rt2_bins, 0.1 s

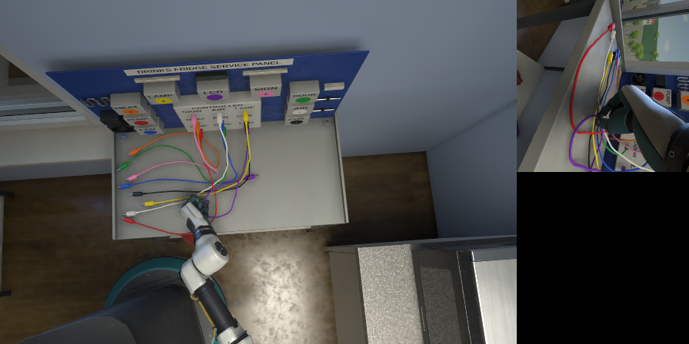R 357 -380 30, 53 -47 -71, 63 78 -6, 0, tips 15 40 126, 16 53 126, 6 44 75, -10 40 66, -22 39 60. Base. Camera 185 -498 1270, 17 -5 -98, -30 -95 0

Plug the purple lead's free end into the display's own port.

0 128 128 128 128 128 128 255 129 134 126 129 122 126 128 128 126 128 128 127 129 128 126 128 128 128
